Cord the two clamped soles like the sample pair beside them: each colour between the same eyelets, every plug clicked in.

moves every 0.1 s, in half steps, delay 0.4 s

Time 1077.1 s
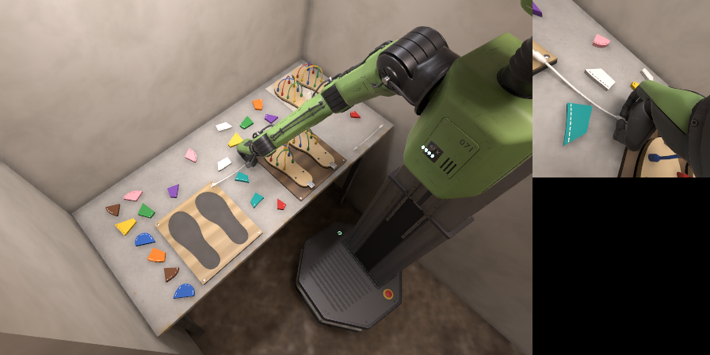C560 R490778424510599497432509573000t518535606i519555607m506544564r490542557e561684423

hold
R500498500
hold
R500498500
hold
hold
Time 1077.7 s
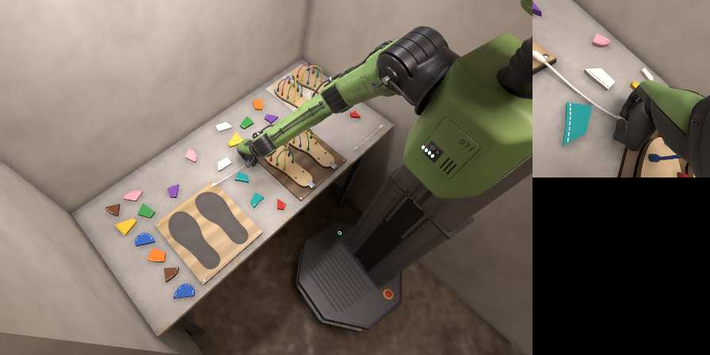C560 R490778424510599497432509573000t518535606i519555607m506544564r490542557e561684423

R503502503
R506502505
R508502506
R508502506
R506502505
R503502503
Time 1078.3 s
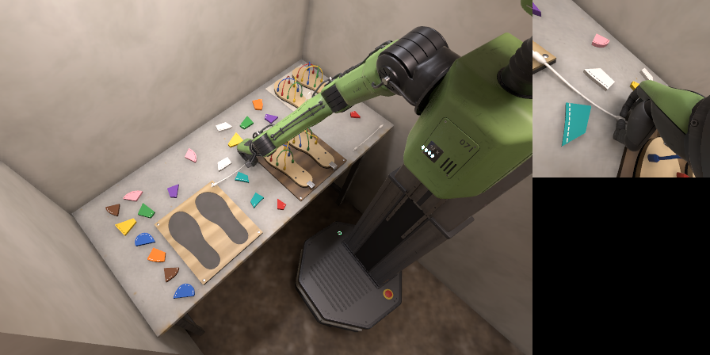C560 R491778425510599497432509573000t518535606i519555607m506544564r490542557e561684424

R501500503
Rt500502500
Rt500501500i500499500
Rt500499500i500501500
Rt500498499i500503500
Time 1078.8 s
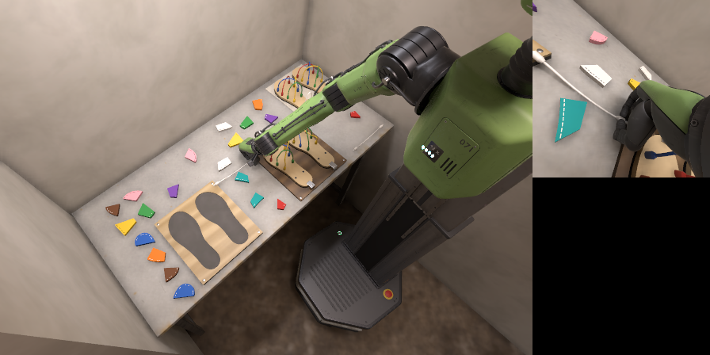C560 R492779426510599497432509573000t518535606i519555607m506544564r490542557e562684425

Rt500496500i500504500
Ri499506500m500499503r500499503
Ri499505500m500500506r500499505
Rm500500506r500498506
Rm500500506r500499505
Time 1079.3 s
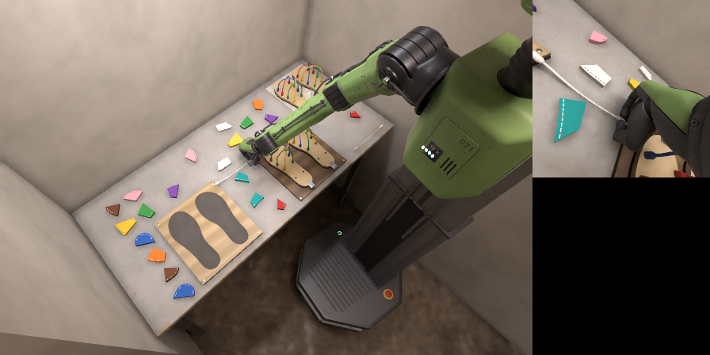C560 R492779426510599497432509573004t518533606i519558607m506544564r490542557e562684425

Rm500499505r500499504
hold
Rm500500502
Rr500500501
hold
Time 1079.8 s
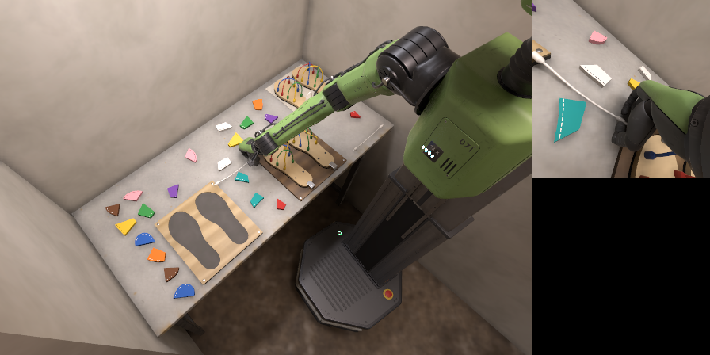C560 R492779426510599497432509573008t518530606i518563608m506543572r490540564e562684425

R500492500
R502484501501500503500
R502478501
R503474499502500501500
R501476498502500501500
R500484500502500501500
R499492497
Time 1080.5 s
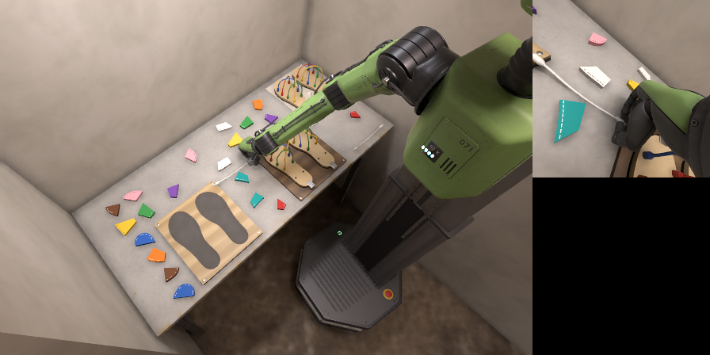C560 R492777426509600497432508573008t518530606i518563608m506543574r490540566e563682427

hold
hold
hold
Rt499500501i499502502
R500500500t500493509i498510511
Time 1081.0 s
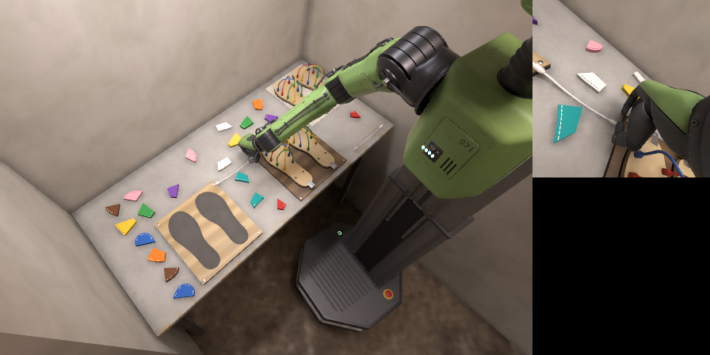C560 R492772426508600499432506573008t518530606i518563608m506543574r490540566e564681429

Rt500478517i496526517
Rt501465516i497534514
Rt499467508i500528505
Rt497479501i501517499
Rt497490498
Ri500504499
hold
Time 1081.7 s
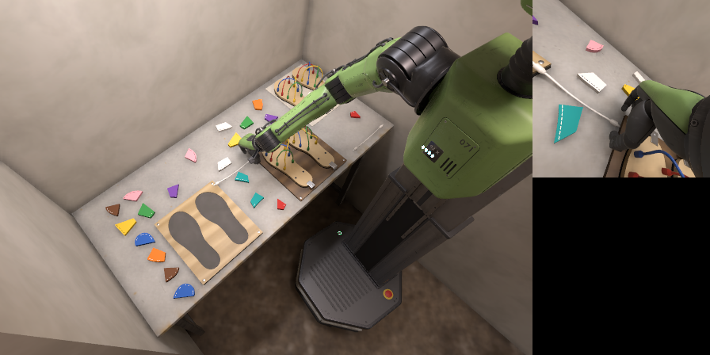C560 R492772426508600499432506573050t518504624i514594626m506543574r490540566e564681429

hold
R499496497496500505500t500513502i500492502
R496492494494502508500t500517502i500489502
R495490491490502511500t500516501i500489501
R492490490488502512500t500511500i500488500
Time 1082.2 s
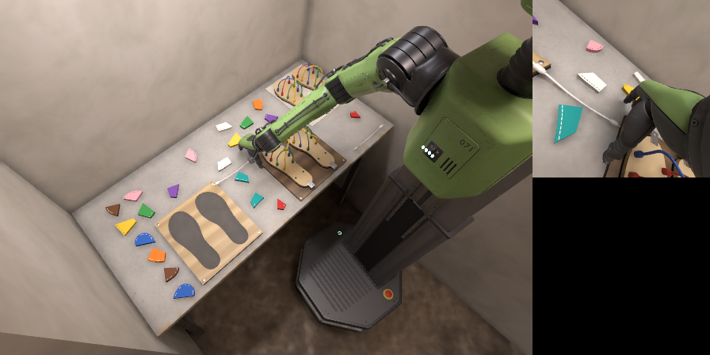C560 R492772426508600499432506573071t515488623i515606624m506543574r490540566e564681429

R491488487487504514500t500511500i500489500
R490484484484504515500t500514500i500489500
R489484482483502514500t500513500i500489500
R489486482483502514500t500510500i500489500
R486488483483502514500t500508500i500488500
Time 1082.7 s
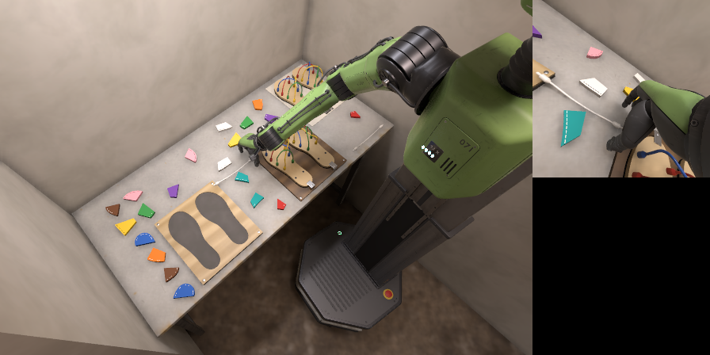C560 R490770423499600491433506574044t515507625i515590626m506543574r490540566e565679432

R483488484481502513500t500508500i500487500
R482488483481502513500t500503500i500493500
R481490484481502513500t500505499i500494499m500500499r500500499
R478494485481502513500t500503500i500496500m499500500r500501500
R475496486482502511500t500502499i500497499r500501500
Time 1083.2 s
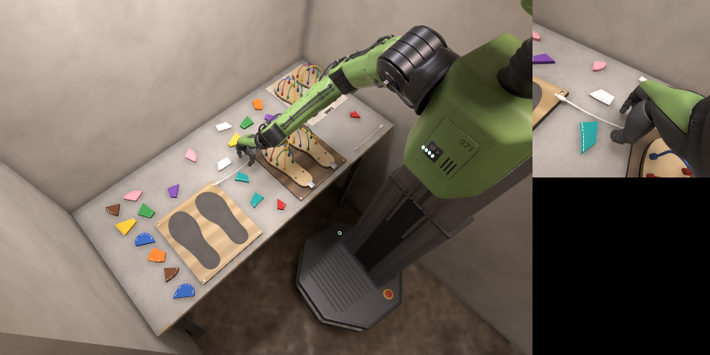C560 R486766418486596476433509574019t515524625i515572626m506543574r490540566e566676436

R473498487482502511500t500505499i501493499m500500499r500500499
R473500487481502513500t500501500i500499500m500500501r500499500
R471502487481502513500t500504499i500496499m500500499r500499499
R471504487482502511500t499500501i499501501m500500501r500500501
R472510485482502511500t500502500i500498500
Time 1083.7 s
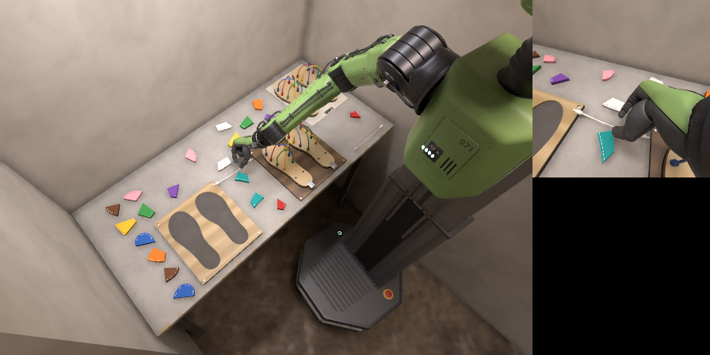C560 R480764414475588460433514573009t515529624i515564625m506543574r490541566e565676435

R472512485480502510500t500499501i500502501
R474512484480504510500i500501500
R479512484482502509500t500499500
R485510484486502507500
R491508487491502505500
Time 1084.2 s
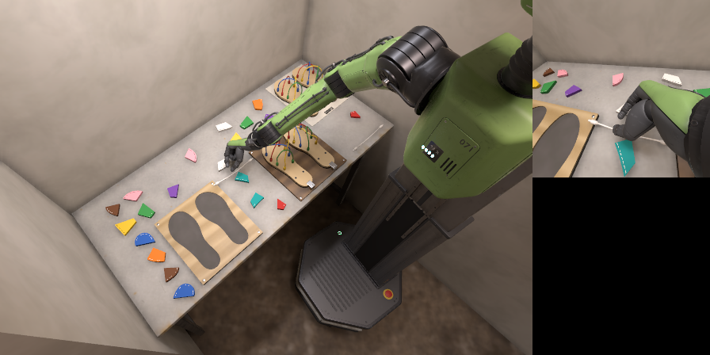C560 R472765409465576446433520571005t515532624i515561625m506543574r490540566e562680430

R492506490494500504500
R494506493494500504500
R498504495
R497502497
hold
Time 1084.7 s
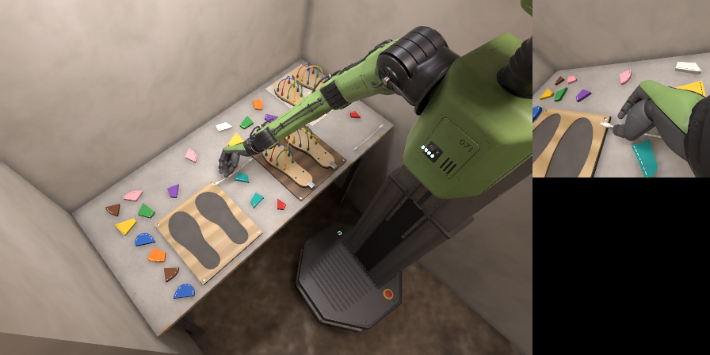C560 R468768405459566437433525570006t515531624i516562625m506543574r490540566e560683424

hold
hold
R496510498499500502500t500503499i500497499
R492522494498500504500t501507498i501493498m500500498r500500498
R488526488498500504500t500502500i500498500m500500499r500500499
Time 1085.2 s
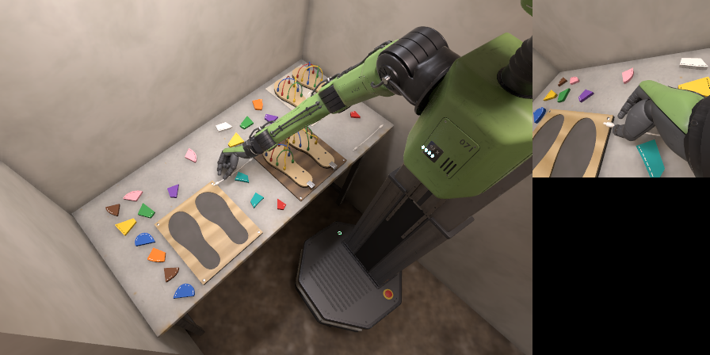C560 R467768404458564435432525569006t515531624i516562625m506543574r490540566e559684423

R488522483498500504500t500504499i500497499m500500498r500500498
R491516485t500506498i501495498m500500497r500500497
R495510491t499497501i499503501m500500501r500500501
R497506497i499505502
R499502497t499497501i499503501
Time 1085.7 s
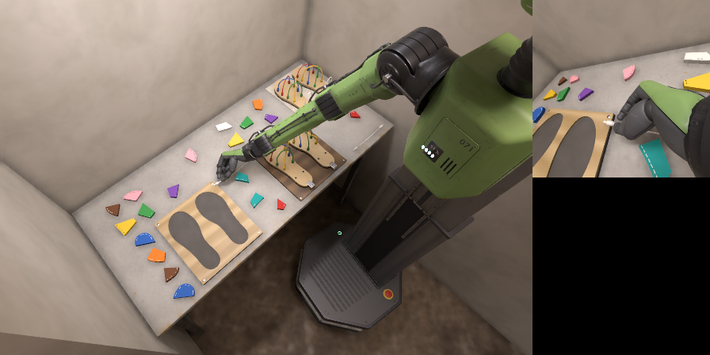C560 R465773402456562435432525569000t516535623i516558625m506543573r490540565e555687416

Rt500498501i500502501
Rt500504500i500496500
R500500500
Rt500505500i500494500
Rt500504500i500495500
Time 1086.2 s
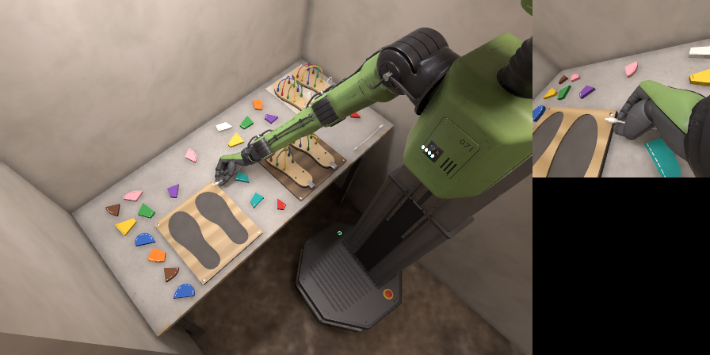C560 R464774400456562435432524569002t515534624i516559625m506543574r490540566e553688413

Rt500504500i501495500
Rt500505500i500497500
Rt501503499i501495499
Rt501508497i502490497m500500498r500500498
Ri502491497m500500497r500500497
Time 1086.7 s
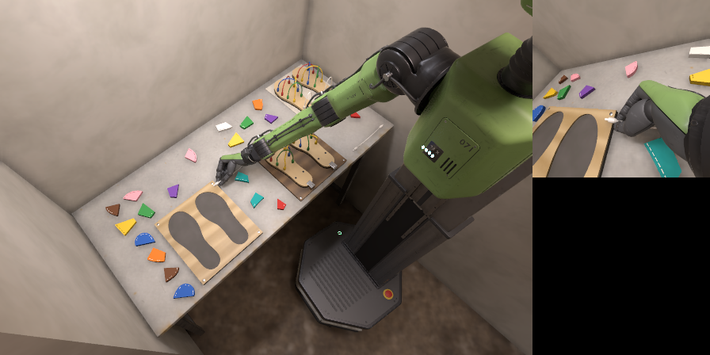C560 R464775400456562435432524569000t515538625i516555626m506543574r490540566e553688413

Rt500508498m500500497
Rm500500497r500500497
Rm500500497r500501498
Rr500501498
hold
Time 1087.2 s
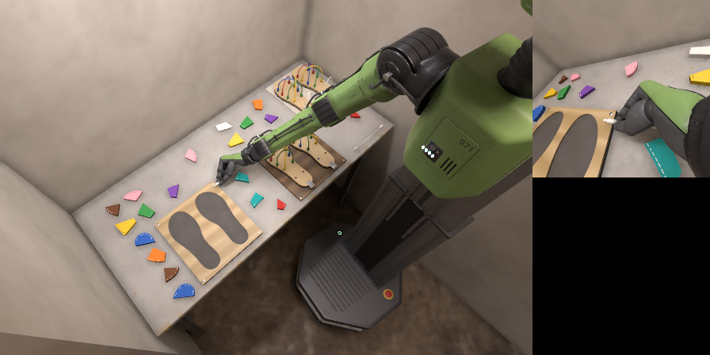C560 R464775400456562435432524569000t515539625i517553626m506543571r490540563e553688413

hold
hold
hold
hold
hold
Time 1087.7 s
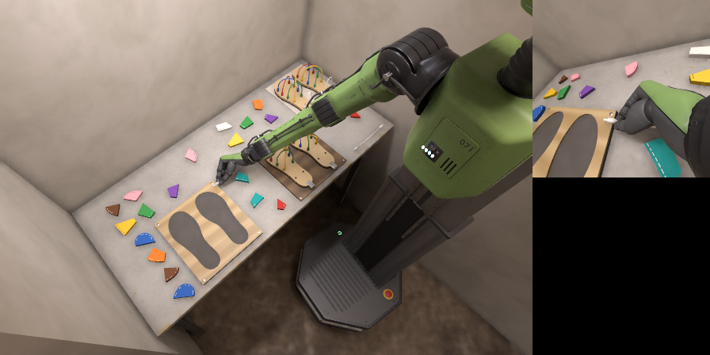C560 R464774400456562435432524569000t515540625i517554626m506543568r490541561e553688413

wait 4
R499492502
R498482504
R500462509
R503444512501500498500
R509430513499498497500
R515422511499498497500t501507498i501491497m500501499r500500499
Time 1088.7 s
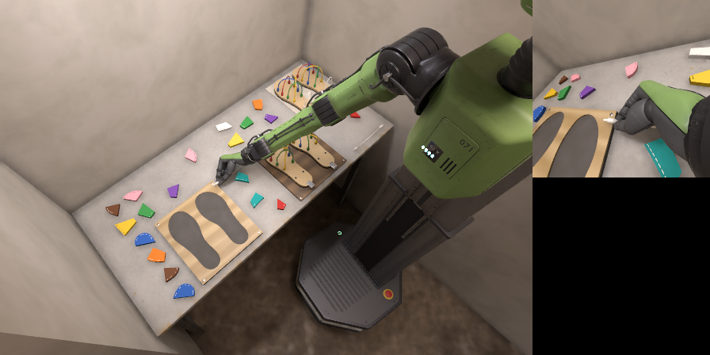C560 R464773401456562435432524569000t515540625i517554626m506543568r490541561e554687415

R517412521501500494500t501508498i501490497m500501498
R519404526502500492500t501509497i501489496r500501498
R528406511501498489500t501510497i502488496m500500497r500501498
R537416491502498486500t501512496i502487496m500500497r500501497
R544438472510498487500
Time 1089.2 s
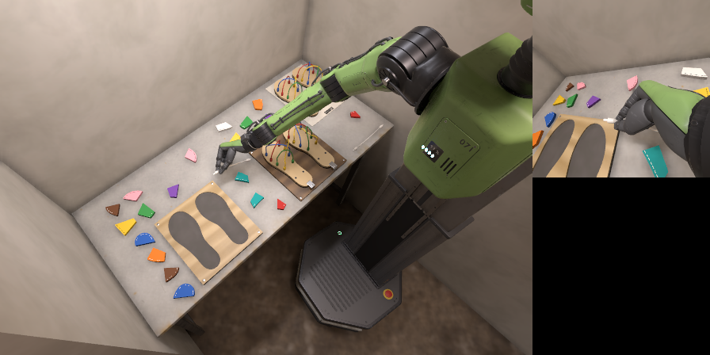C560 R466754405459564435432527569000t515540625i517553626m506544567r490541560e561675435

R545460459519498491500m500501498
R547472460525500494500t501513496i502488496
R548472467525500494500t501512496i502489496r500501499
R544474476522500495500t501511497i501490497
R536478484518500495500t501511497i501489496
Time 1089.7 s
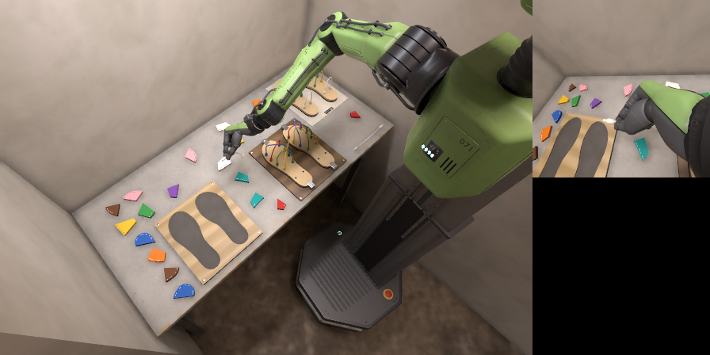C560 R476736402466573440435528571000t515539625i517551626m506545564r490543557e556653451

R525486489512500497500t501510497i501490496
R517490492508500497500t501506498i501493498m500499501r500499501
Rm500499503r500498503
Rt502507498i501493498
Rm500500503r500499503
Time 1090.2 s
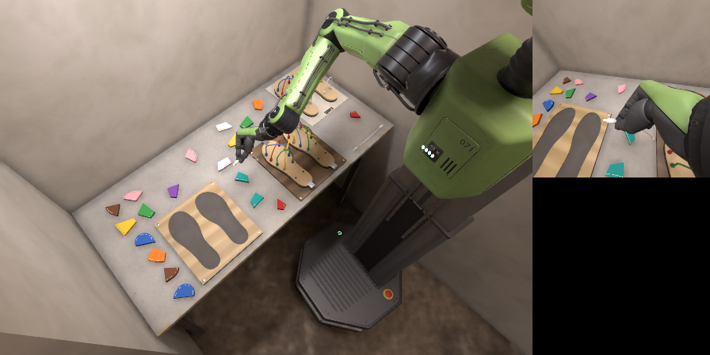C560 R487730397470584455436517575000t514541625i517552626m506545563r490544556e558652452

Rm500500502
hold
hold
hold
B500500502
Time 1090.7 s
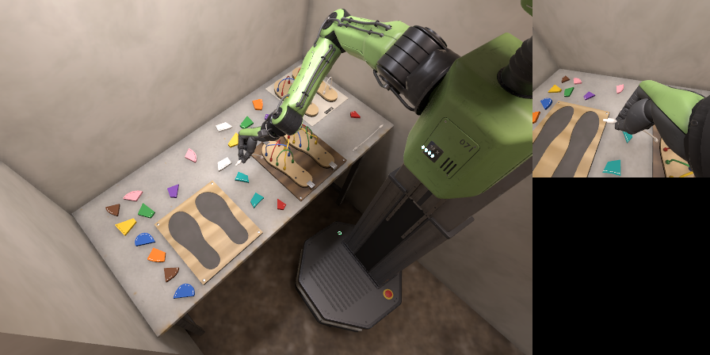C560 R488729397470585456436517575000t514540625i517551626m506544567r490542559e558652451

B500500512
B500500528
R499500497 B500500546
R498500495 B500500559
R500500496500498500500 B500500567
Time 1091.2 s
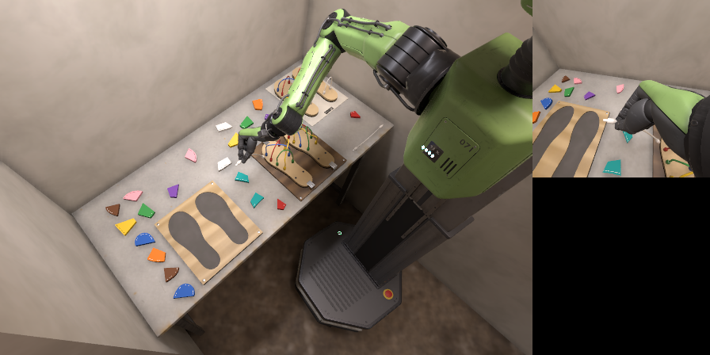C560 R487729395471585456436517575000t514540625i517551626m506544567r490542560e557652451

B500500568
B500500565
B500500556
B500500543
B500500526
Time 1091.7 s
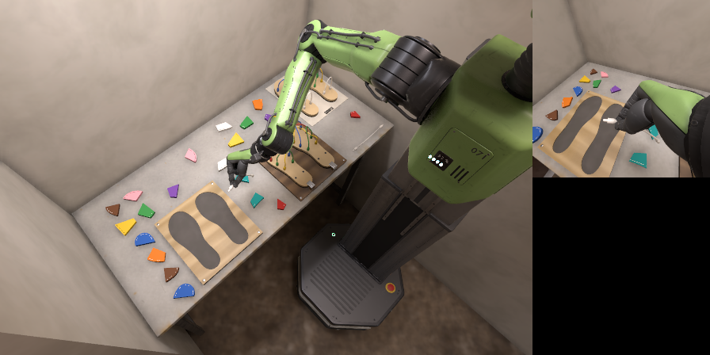C560 R481729367481585450421517559000t514540625i517551626m506544567r490542560e537652437

B501500510
R500500504 B508500500
B520500498
R497500497 B533500499
B544500500
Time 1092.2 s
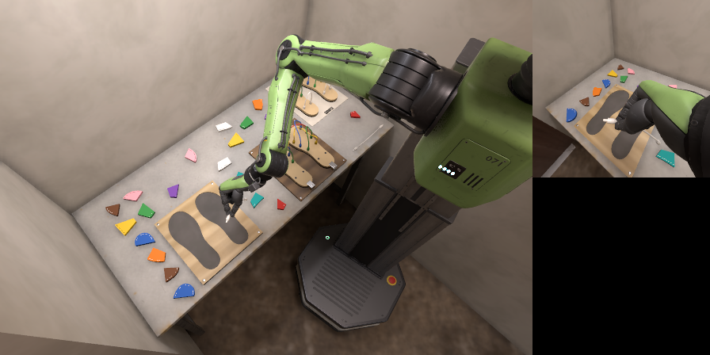C560 R480729349488585448413517547000t514540625i517551626m506544567r490542560e526652425

B553500500
B560500500
B564500500
B566500500
B565500500
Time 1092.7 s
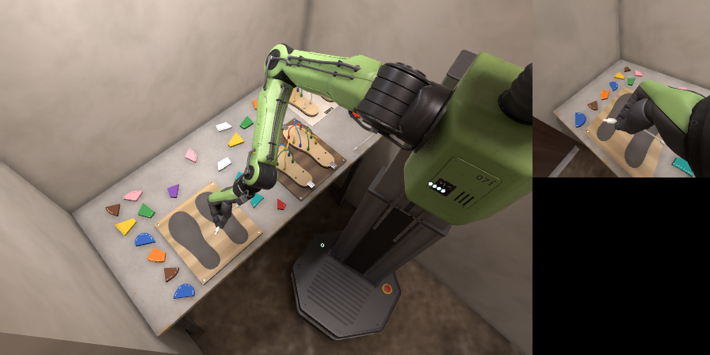C560 R469729334488585448414517547000t514540625i517551626m506544567r490542560e515652411

B560500500
B554500500
B545500500
B535500500
B523500500
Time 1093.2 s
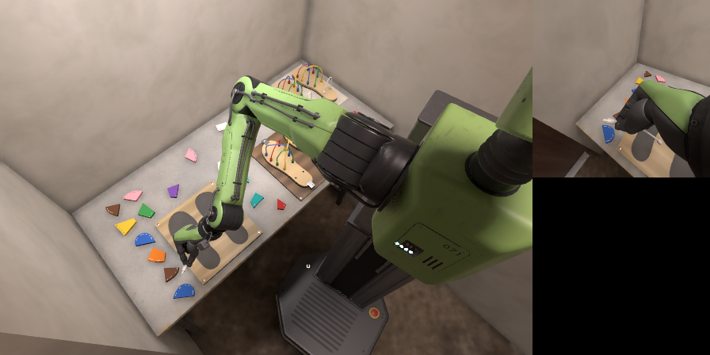C560 R448730307488585448414517547000t514540625i517551626m506544567r490542560e495652383

hold
B501500492
B499500477
R502498505500502500500 B500500459
R499500502 B500500445
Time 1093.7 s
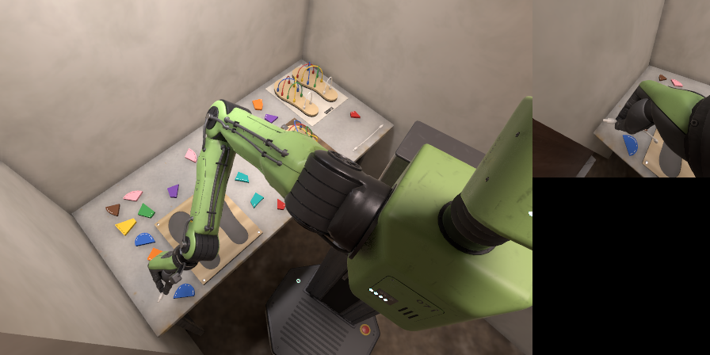C560 R438730293488585449414517547000t514540625i517551626m506544567r490542560e485652370

B500500436
B500500433
R501498503 B500500434
B500500441
B500500453
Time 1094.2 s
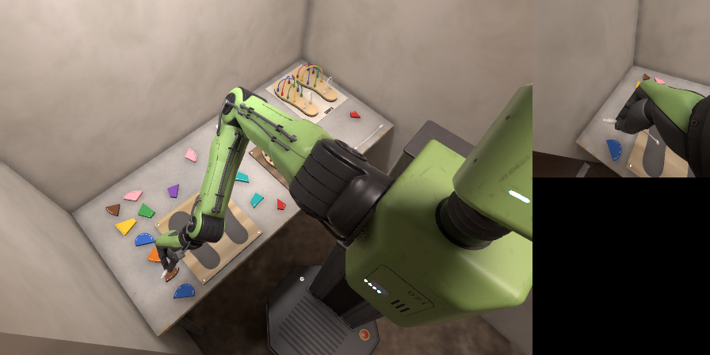C560 R440730315480585451422517561000t514540625i517551626m506544567r490542560e498652383

B500500469
R498500495 B500500486
R498500495
hold
hold
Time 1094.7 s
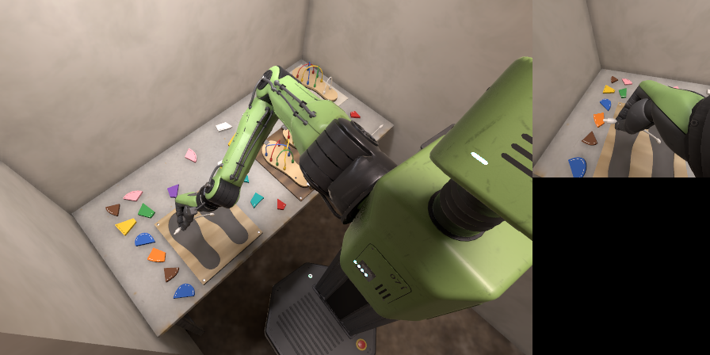C560 R447729341471585456436517575000t514540625i517551626m506544567r490542560e516652396

hold
hold
hold
hold
hold
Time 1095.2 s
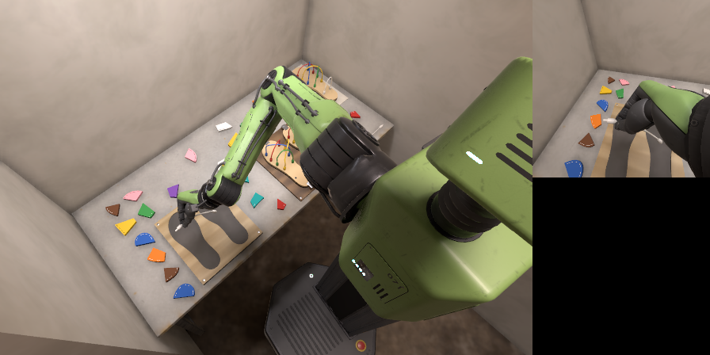C560 R446729341470585456436517575000t514540625i517551626m506544567r490542560e517652396

hold
R506500505503498499500
R513502510508494497500
R526506521517488492500
R538508528523482489500
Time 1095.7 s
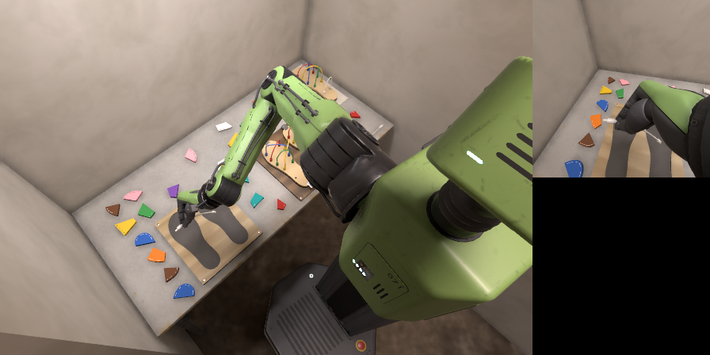C560 R446729341470585456436517575000t514540625i517551626m506544567r490542560e517652396

R545508532526478488500
R547508533526478486500
R547506533526478486500
R547504531525476485500
R549504532525476483500
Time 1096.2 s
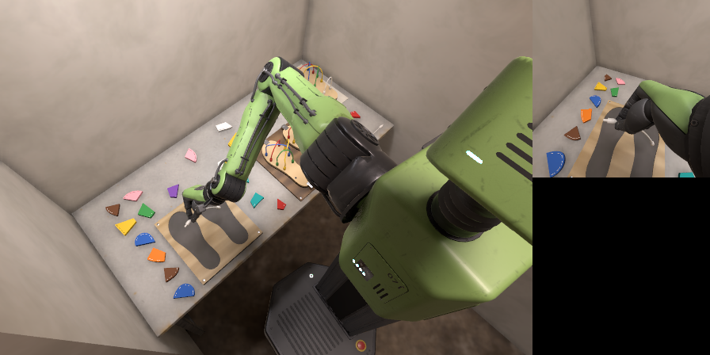C560 R454731347482593467428510569000t514540625i517551626m506544567r490542560e514645399

R547504531525478483500
R548504535526482486500
R545504541526490488500
R539506549526506492500
R537508554526520497500
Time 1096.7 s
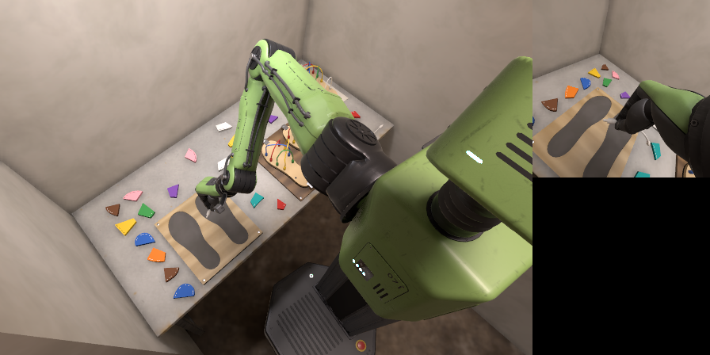C560 R467733357500599488416506554000t514540625i517551626m506544567r490542560e508635401

R543510551524528496500
R551512543523528493500
R557514533523528489500
R563514525522528486500
R570516515519528482500
